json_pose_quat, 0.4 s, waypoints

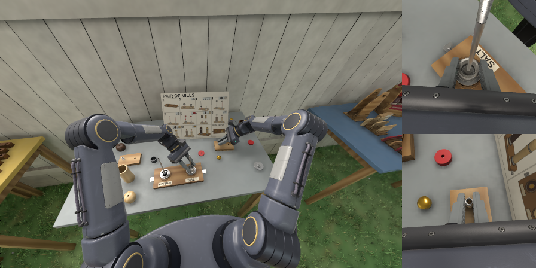R 561 -212 42, 9 70 -71, 99 -13 0, 12. L 410 -13 63, -50 -50 -71, -71 70 1, 33. Base. Camera 53 -13 696, 67 -10 -73, -15 -99 0
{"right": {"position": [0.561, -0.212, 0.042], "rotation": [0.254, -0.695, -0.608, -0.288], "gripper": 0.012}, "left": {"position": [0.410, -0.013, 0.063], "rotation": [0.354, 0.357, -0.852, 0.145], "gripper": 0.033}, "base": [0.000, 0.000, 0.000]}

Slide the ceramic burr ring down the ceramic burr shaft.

{"right": {"gripper": 0.000}, "left": {"position": [0.410, -0.014, 0.062], "gripper": 0.000}}
